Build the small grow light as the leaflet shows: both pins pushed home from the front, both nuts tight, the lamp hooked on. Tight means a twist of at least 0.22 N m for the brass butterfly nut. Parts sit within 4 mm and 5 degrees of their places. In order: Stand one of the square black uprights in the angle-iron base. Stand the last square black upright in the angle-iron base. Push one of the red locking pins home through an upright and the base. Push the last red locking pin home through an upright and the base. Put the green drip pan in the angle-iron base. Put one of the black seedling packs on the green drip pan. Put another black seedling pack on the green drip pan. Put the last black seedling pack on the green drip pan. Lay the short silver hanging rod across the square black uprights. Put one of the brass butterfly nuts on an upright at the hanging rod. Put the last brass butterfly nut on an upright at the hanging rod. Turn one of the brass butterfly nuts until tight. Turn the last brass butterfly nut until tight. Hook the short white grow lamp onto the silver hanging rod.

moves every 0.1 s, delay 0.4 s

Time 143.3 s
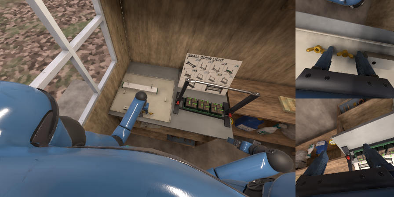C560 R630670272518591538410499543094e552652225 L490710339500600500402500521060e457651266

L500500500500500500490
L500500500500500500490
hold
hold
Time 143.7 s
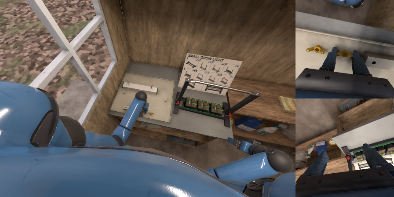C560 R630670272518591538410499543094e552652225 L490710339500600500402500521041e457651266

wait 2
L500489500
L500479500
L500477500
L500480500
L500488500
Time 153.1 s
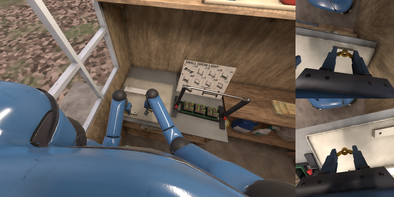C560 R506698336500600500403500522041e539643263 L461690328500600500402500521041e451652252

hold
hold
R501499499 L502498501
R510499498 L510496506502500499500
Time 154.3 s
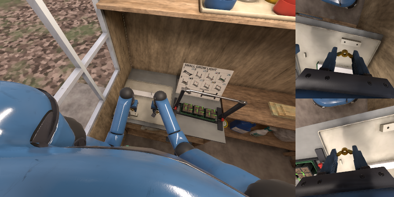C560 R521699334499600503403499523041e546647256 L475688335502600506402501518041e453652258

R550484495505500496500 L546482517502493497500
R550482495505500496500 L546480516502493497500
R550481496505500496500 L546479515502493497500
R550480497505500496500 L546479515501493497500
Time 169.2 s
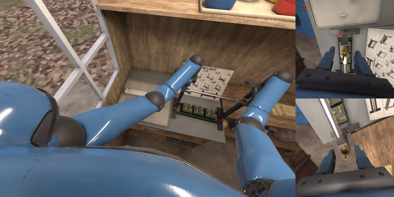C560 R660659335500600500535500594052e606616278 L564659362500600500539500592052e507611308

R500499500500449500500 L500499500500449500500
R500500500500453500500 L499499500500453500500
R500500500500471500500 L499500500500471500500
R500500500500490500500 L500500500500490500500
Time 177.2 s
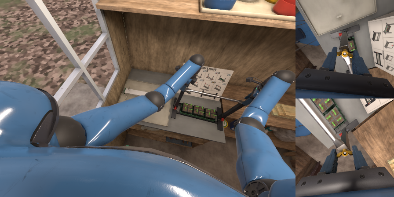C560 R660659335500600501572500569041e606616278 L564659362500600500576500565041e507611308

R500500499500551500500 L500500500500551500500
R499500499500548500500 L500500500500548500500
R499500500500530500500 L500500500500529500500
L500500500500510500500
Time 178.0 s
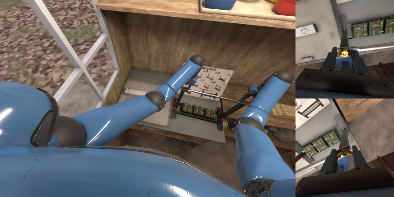C560 R660659335500600500583500444041e606616278 L564659362500600500581500441041e507611308

hold
hold
hold
hold
R500499499500497500500 L499499499500496500500
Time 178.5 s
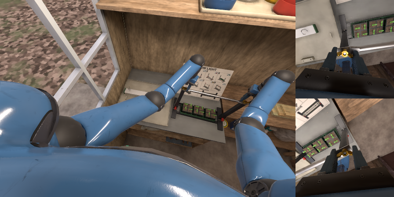C560 R660659335500600500583500444044e606616278 L564659362500600500580500440047e507611308

R499499499500478500500 L499499499500478500500
R499499500500459500500 L500500500500459500500
R500500500500451500500 L500500500500451500500
R500500500500449500500 L500500500500449500500
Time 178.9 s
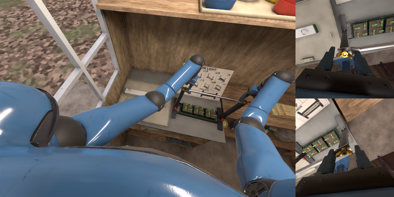C560 R660659335500600500584500445052e606616278 L564659362500600500581500441052e507611308

R500500500500449500500 L500500500500449500500
R500499500500449500500 L500499499500449500500
R500499500500449500500 L499499499500449500500
R500499499500449500500 L499500499500449500500
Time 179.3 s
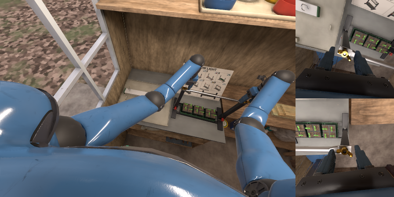C560 R660659335500600500600500503052e606616278 L564659362500600499600500498052e507611308

R500500499500449500500 L500500500500449500500
R499500500500449500500 L500500500500449500500
R499500500500449500500 L500500500500449500500
R500499500500449500500 L500500500500449500500
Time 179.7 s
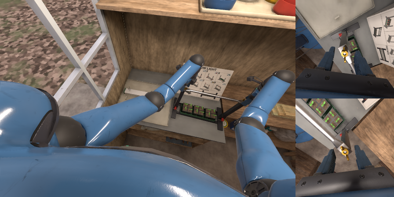C560 R660659335500600500568500573052e606616278 L564659362500600500572500570052e507611308

R500499500500449500500 L500499500500449500500
R500500499500449500500 L499499499500449500500
R500500499500449500500 L499500499500449500500
R500499500500453500500 L500500500500453500500
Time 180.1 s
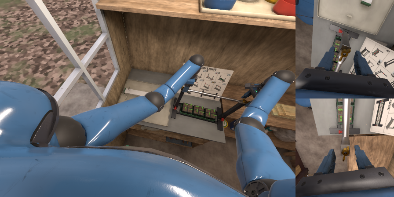C560 R660659335500600500497500600052e606616278 L564659362501600500501500600052e507611308

R500499500500471499500 L500499500500471500500
hold
R499500500500499500500
R499500500500500500460 L500500500500500500460
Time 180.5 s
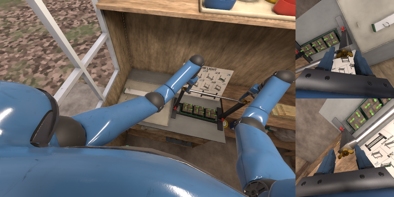C560 R660659335499600500428499569052e606616278 L564659362500600501431500572052e507612307

R500499500500500500460 L500500500500500500460
R500499499500500500460 L500500500500500500460
L500500500500500500460
R500500500500500500460 L499500500500500500490
R500500500500500500490 L499500499500500500490
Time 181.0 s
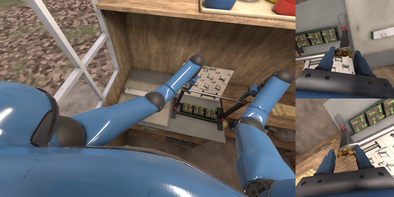C560 R660659335500600500417500556052e606616278 L564659362500600501420500559052e507611307

R500500500500504500490 L500500500500504500490
R500500500500522500490 L500500500500522500500
R499500500500541500500 L500500500500541500500
R499500500500549500500 L500500500500549500500
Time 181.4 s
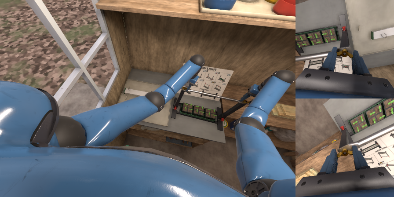C560 R660659335500600500417500556041e606616278 L564659362500600501420500559041e507611308

R500500500500551500500 L500500500500551500500
R500500499500551500500 L499500500500551500500
R500500499500551500500 L499500500500551500500
R500500499500551500500 L500500500500551500500
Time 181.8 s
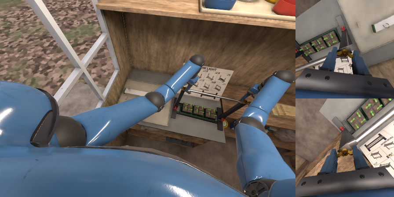C560 R660659335500600500439500580041e606616278 L564659362500600500443500582041e507611308

R500500499500551500500 L500500499500551500500
R500500499499551501500 L500500499500551500500
R500500499499551501500 L500500500500551500500
R499500499500551500500 L500500500500551500500
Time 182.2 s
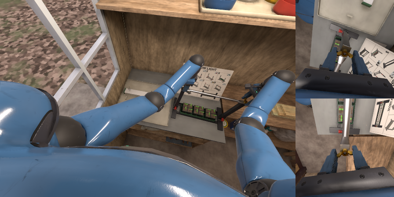C560 R660659335500600501513499599041e606616278 L564659362501600500518500598041e507611308

R499500499500551500500 L500500500500551500500
R500500500500551500500 L500500500501551500500
R500500500500551500500 L500500500501551500500
R500500500500551500500 L500500500500551500500
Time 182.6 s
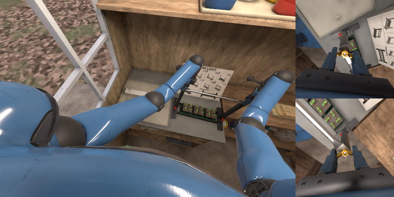C560 R660659335500600500579500561041e606616278 L565659362500600499582500557041e507611308

R500500500500548500500 L500500500500548500500
R500500500500530500500 L500500500500529500500
L500500500500510500500
hold
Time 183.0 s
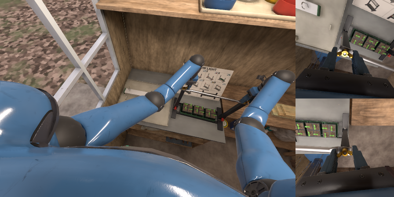C560 R660659335500600500599500487041e606616278 L565659362500600500598500483041e507611308

hold
R499500500500500500515 L500500500500500500514
R499500500500500500511 L500500500500500500511
hold
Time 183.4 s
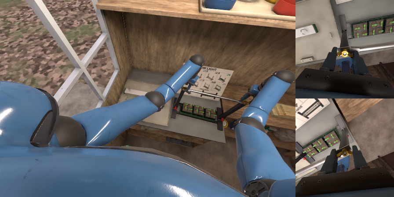C560 R660659335500600500583500444041e606616278 L564659362500600500580500441041e507611308

hold
hold
hold
R500500500500496500500 L499499499500496500500
R500500499500478500500 L499499499500478500500
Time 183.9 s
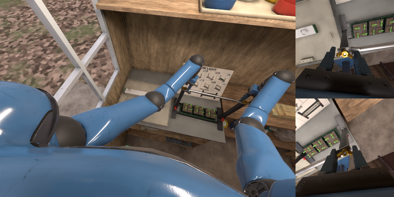C560 R660659335500600500583500444041e606616278 L564659362500600500580500440052e507611308

R500499499500459500500 L500500500500459500500
R500499500500451500500 L500500500500450500500
R500499500500449500500 L500499500500449500500
R500500500500449500500 L500500500500449500500
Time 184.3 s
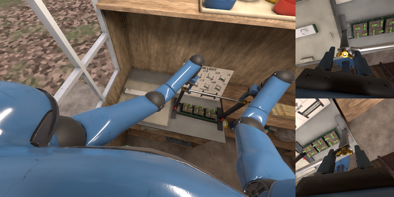C560 R660659335500600500585500447052e606616278 L564659362500600500582500442052e507611308

R500500500500449500500 L500500499500449500500
R500499500500449500500 L499500499500449500500
R500499499500449500500 L499499500500449500500
R500500499500449500500 L500499500500449500500
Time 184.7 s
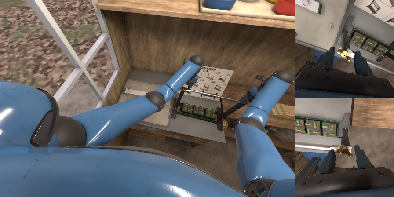C560 R660659335500600500599500513052e606616278 L564659362500600500600500509052e507611308

R500500500500449500500 L500500500500449500500
R499500500500449500500 L500500499499449500500
R499499500500449500500 L500500500499449500500
R500499500500449500500 L500499500500449500500
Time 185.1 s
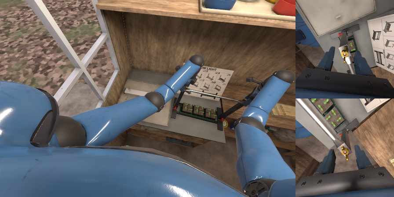C560 R660659335500600500561500580052e606616278 L564659362501600500564500577052e507612308

R500500500500449500500 L499499500500449500500
R500500499500449500500 L499500499500449500500
R500499499500452500500 L500500499500452500500
R500499499500471500500 L500500500500470500500
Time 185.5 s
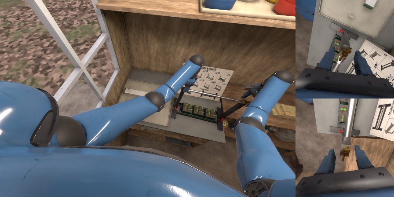C560 R660659335500600500486500599052e606616278 L565659362500600500491500600052e507611308

R500500500500490500500
hold
R499499500500500500460 L500499499500500500460
R499499500500501500460 L500499499500500500460
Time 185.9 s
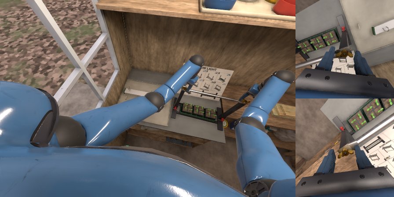C560 R660659335500600500421500562052e606616278 L564659362500600500424500565052e507612307

R500500500500501500460 L500500500500500500460
L500500500500500500460
R500499499500500499460 L500500500500500500490
R500499499500500499490 L499500500500500500490
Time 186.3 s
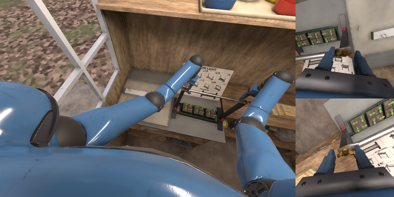C560 R660659335500600500416500555052e606616278 L564659362500600500419500558052e507611307

R500499500500503500490 L499500500500504500490
R500499500500522500490 L500500499500522500500
R499499500500541500500 L500500499500541500500
R499499500500549500500 L500500500500550500500
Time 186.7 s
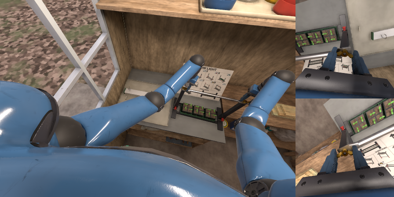C560 R660659335500600500417500555041e606616278 L565659362500600500419500558041e507611308

R499499500500551500500 L499500500500551500500
R500499499500551500500 L499500500500551500500
R500499499500551500500 L499500500500551500500
R500499499500552500500 L500500499500552500500
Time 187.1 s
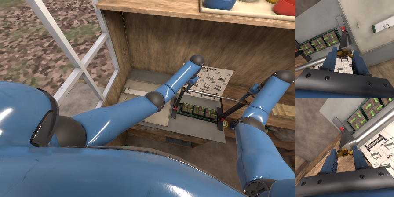C560 R660659335500600500439500579041e606616278 L564659362500600500442500582041e507611308

R500499499499552500500 L500500499500552500500
R499499499499551500500 L500500500500551500500
R499499499500551500500 L499500500500551500500
R499499499500551500500 L499500500500551500500
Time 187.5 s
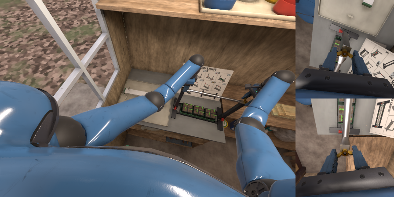C560 R660660335500600501512500599041e606616278 L564659362500600500517500599041e507611308

R500500499500551500500 L500500499500551500500
R500499500500551500500 L500500499500551500500
R499499500500551500500 L500500500500551500500
R499499500500551500500 L500500500500551500500
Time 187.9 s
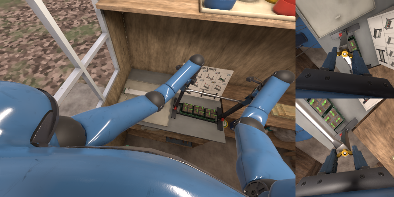C560 R660660335500600500579500561041e606616278 L564659362500600499582500557041e507611308

R500500500500548500500 L499500500500548500500
R500500500500530500500 L499500500500530500500
R500499499500510500500
L500500500
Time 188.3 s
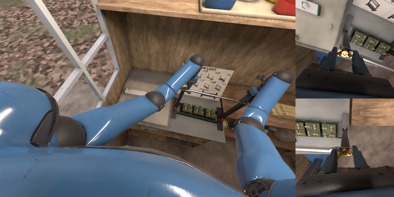C560 R660660335500600500599500487041e606616278 L564659362500600499599500483041e507611308

L500500500500500500500
hold
hold
R499499500
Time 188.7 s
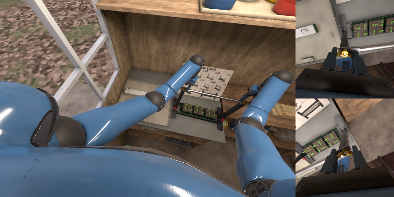C560 R660660335500600500583500444041e606616278 L564659362500600500581500441041e507611308

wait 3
R500498499500500500514 L500500500500500500515
R500498499500500500511 L500500500500500500511
hold
R499499500
hold
hold
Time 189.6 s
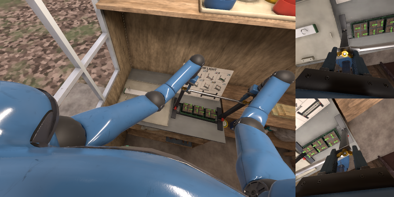C560 R660660335500600500583500445041e606617278 L564659362499600499581500441041e507611308

R500500500500488500500 L500500499500488500500
R500500500500467500500 L500499499500468500500
R500499499500454500500 L500499500501454500500
R500499499500450500500 L499500500501450500500
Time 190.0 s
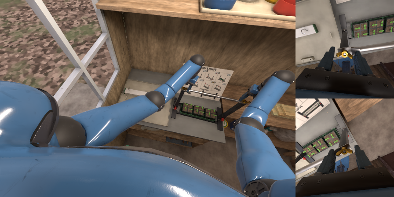C560 R660659335500600500583500444052e606616278 L564660362499600499581500441052e507611308

R500500500500449500500 L499500499500449500500
R500500500500449500500 L500500500500449500500
R499499500500449500500 L500500500500449500500
R500499500500449500500 L500499500500449500500
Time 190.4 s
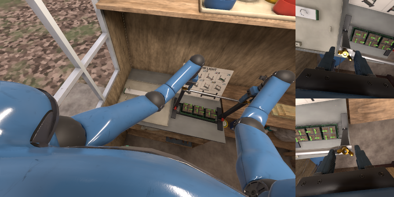C560 R660659335500600500600500493052e606616278 L564660362500600500599500489052e507611308

R500500500500449500500 L500499500500449500500
R500500499500449500500 L500500500500449500500
R499500499500449500500 L499500499500449500500
R500499499500449500500 L499499499500449500500
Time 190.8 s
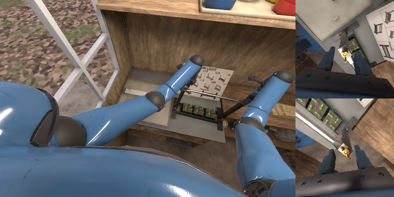C560 R660659335500600500575500566052e606616278 L564660362500600500578500562052e507611308

R500499500500449500500 L500499500500449500500
R500500500500449500500 L500500500500449500500
R499500500500449499500 L500500500500449500500
R500499500500449499500 L500500500500449500500
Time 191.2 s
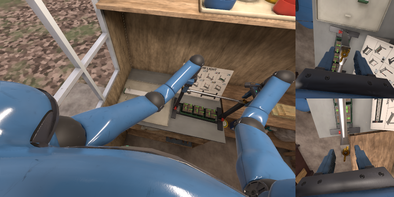C560 R660659335500600500506500600052e606616278 L564660362500600500511500599052e507611308

R500499500500460500500 L500500499500461500500
R500500500500481500500 L499499499500482500500
hold
hold
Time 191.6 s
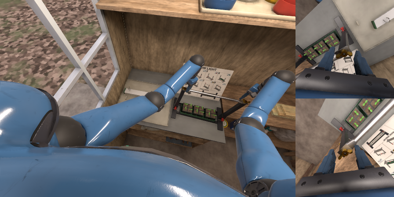C560 R660659335500600500434500575052e606616278 L564660362500600500438500578052e507611308

R499499499500500500460 L500500500500500500460
R499499499500500500460 L500500500500500500460
R500500500500500500460 L500500500500500500460
R500500500500500500460
R500500500500500500490 L500499500500500500460
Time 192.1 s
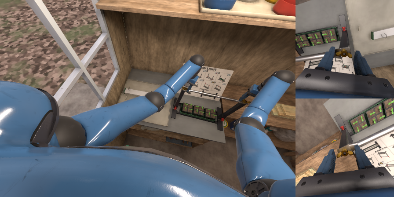C560 R660659335500600500417500555052e606616278 L564659362500600500420500560052e507611308

R500500500500500500490 L500499500500500500490
R500500500500512500490 L500499500500512500490
R500500499500533500500 L500499500500533500490
R500500499500547500500 L500499500500546500500
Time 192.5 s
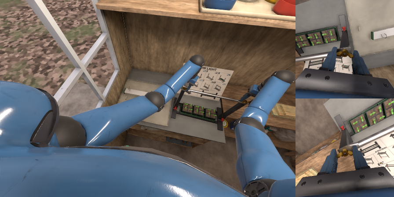C560 R660659335500600500416500555041e606616278 L564660362500600500420500560041e507611308

R500500500500551500500 L500499499500550500500
R500500500500551500500 L500499499500551500500
R500500499500551500500 L500499500500551500500
R500500499500551500500 L499499500500551500500
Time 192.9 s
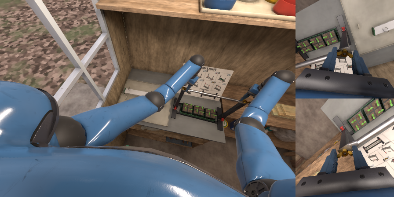C560 R660659335500600500432500573041e606616278 L564660362500600500436500577041e507611308

R500500499499551500500 L499499500500551500500
R500500499499551500500 L500499500500551500500
R499500499500552500500 L500499499500551500500
R499500499500551501500 L500500499500551500500
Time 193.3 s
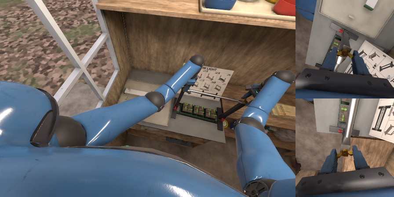C560 R660659335500600501503499600041e606616278 L565660362500600500508500600041e507611308

R499500499500551501500 L500500499500551500500
R500500499500551501500 L500499499500551500500
R499500499500551501500 L499499500500551500500
R499500499499551501500 L499499500500551500500
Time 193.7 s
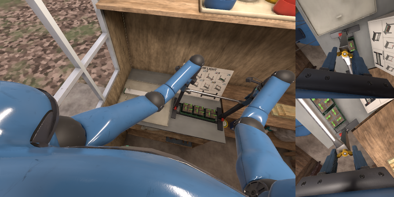C560 R660659335500600500573499568041e606616278 L564660362500600500576500565041e507611307

R499500499499551501500 L500499500500551500500
R499500500500540500500 L500499500500540500500
R499500500500519500500 L500499500500519500500
hold
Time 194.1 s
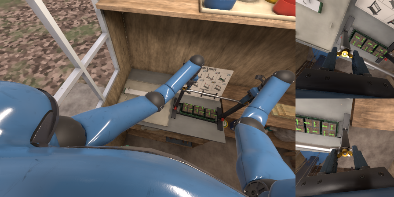C560 R660659335500600501600500497041e606617278 L564660362500600500600500492041e507611308

hold
R500500500500500500515 L500499499500500500514
R500500500500500500511 L500499499500500500511
hold
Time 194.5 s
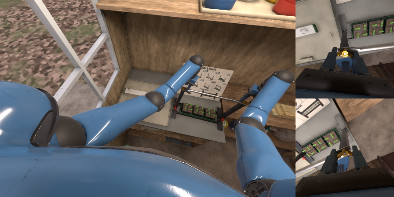C560 R660659335500600500583500445041e606616278 L564660362500600500581500441041e507611308

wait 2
L500500500
R499500500500496500500 L500500500500496500500
R499500500500478500500 L499500500500478500500
R500499500500459500500 L499500500500459500500
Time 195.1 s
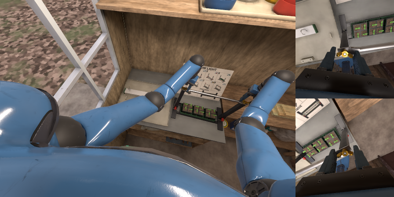C560 R660659335500600500583500444053e606616278 L564660362500600500580500441054e507611308

R500499499500451500500 L500500500500451500500
R500499499500449500500 L500500500500449500500
R500500499500449500500 L500500499500448500500
R500500500500449500500 L499500499500448500500
